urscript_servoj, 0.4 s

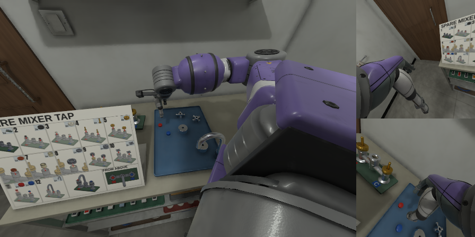R joints 121 89 -104 128 48 -81 88, 421 -411 132, 0 0 -100, 72 -70 1, 56, tips 15 11 124, 24 82 125, 6 82 125, -10 40 66. L joints 100 80 -39 131 84 -95 47, 401 291 319, 0 0 -100, -100 0 0, 96, tips 15 12 123, 21 -106 124, 4 -106 125, -13 -107 122. Torso joints 445. Base. Head -60 43. Camera 123 -72 485, 37 -64 -68, -86 -51 0
servoj([2.1171, 1.5585, -1.8145, 2.2285, 0.8423, -1.4155, 1.5283]) # right
rq_move(106) # right
set_thumb([0.015, 0.011, 0.124]) # right
set_index([0.024, 0.082, 0.125]) # right
set_middle([0.006, 0.082, 0.125]) # right
set_ring([-0.010, 0.040, 0.066]) # right
servoj([1.7537, 1.3919, -0.6857, 2.2805, 1.4697, -1.6606, 0.8211]) # left
rq_move(0) # left
set_thumb([0.015, 0.012, 0.123]) # left
set_index([0.021, -0.106, 0.124]) # left
set_middle([0.004, -0.106, 0.125]) # left
set_ring([-0.013, -0.107, 0.122]) # left
set_torso([0.445])
set_base([0.000, 0.000, 0.0000])
set_head([-1.0385, 0.7419])

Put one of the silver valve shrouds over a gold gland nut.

servoj([2.1425, 1.9136, -1.9266, 2.3284, 0.8168, -1.0864, 1.0916]) # right
set_index([0.024, 0.083, 0.125]) # right
set_ring([-0.010, 0.040, 0.065]) # right
servoj([1.7606, 1.3881, -0.6823, 2.2790, 1.4715, -1.6688, 0.8210]) # left
set_torso([0.444])
set_head([-1.0367, 0.7419])
